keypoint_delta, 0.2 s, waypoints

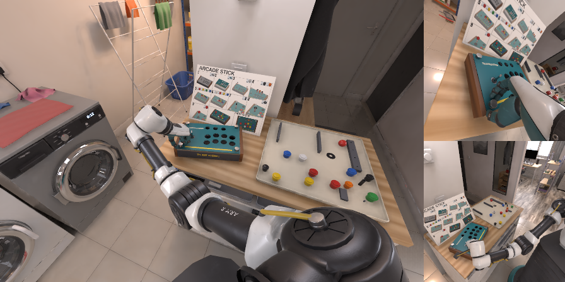R -131 537 549, 0 100 0, 75 0 67, 27, tips 14 26 124, 24 68 125, 6 68 125, -10 41 64, -22 39 59. Base. Head -38 42. Camera 611, 1 69 73, 100 -2 0

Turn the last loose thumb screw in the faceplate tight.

R500499500500499494501499505t502499500i500500500m500499500r500500501l501500501 B500500500
